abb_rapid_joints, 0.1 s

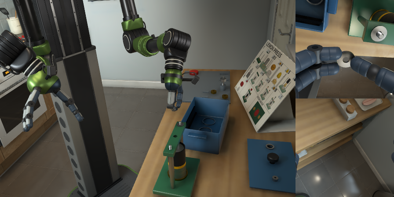R joints 33 -11 135 41 -105 53, 455 -356 333, 67 -24 -71, 1 -95 32, 126, tips 0 -75 146, 12 74 147, -12 74 147. L joints -16 10 98 28 -78 137, 537 31 213, 0 -2 -100, 49 -87 2, 11, tips 0 16 128, 12 -12 130, -12 -14 131. Torso joints 828. Base. Camera 1102 -579 707, -67 58 -47, 69 72 -9
T_ROB_R: MoveAbsJ [33.5,-11.2,135.2,41.2,-105.2,52.7], vmax, fine, tool0;
T_ROB_R: g_MoveTo 126.1;
T_ROB_R: Set_thumb [0.0,-74.9,145.6];
T_ROB_R: Set_index [11.5,73.7,146.7];
T_ROB_R: Set_middle [-11.5,73.7,146.7];
T_ROB_L: MoveAbsJ [-16.3,9.6,98.3,28.4,-77.7,137.2], vmax, fine, tool0;
T_ROB_L: g_MoveTo 11.3;
T_ROB_L: Set_thumb [0.0,15.6,128.3];
T_ROB_L: Set_index [11.5,-12.1,130.1];
T_ROB_L: Set_middle [-11.5,-13.5,130.6];
Set_torso [827.5];
Set_base [0.0,0.0,0.0];

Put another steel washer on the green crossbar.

T_ROB_R: MoveAbsJ [33.5,-11.2,135.2,41.3,-105.3,52.7], vmax, fine, tool0;
T_ROB_R: Set_index [11.5,73.6,146.8];
T_ROB_R: Set_middle [-11.5,73.6,146.8];
T_ROB_L: MoveAbsJ [-20.8,18.1,89.4,26.8,-75.1,140.5], vmax, fine, tool0;
T_ROB_L: g_MoveTo 0.0;
T_ROB_L: Set_thumb [0.0,13.2,127.1];
T_ROB_L: Set_index [11.5,-10.4,129.2];
T_ROB_L: Set_middle [-11.5,-11.0,129.6];
Set_base [-0.1,0.0,0.0];
